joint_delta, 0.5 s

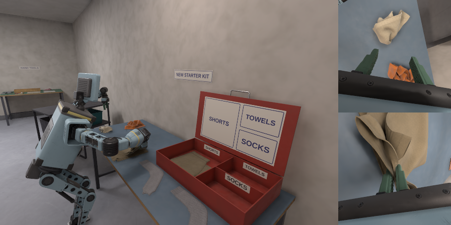R joints 107 74 -80 98 120 -71 18, 497 -342 896, 6 60 -79, -1 80 61, 7. L joints 145 68 -86 99 104 -115 -1, 455 417 1093, 1 0 -100, 58 82 0, 70. Torso joints 365. Base. Camera -94 -1556 1561, 58 78 -26, 80 -59 1

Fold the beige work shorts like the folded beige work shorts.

R443506502426561505385499
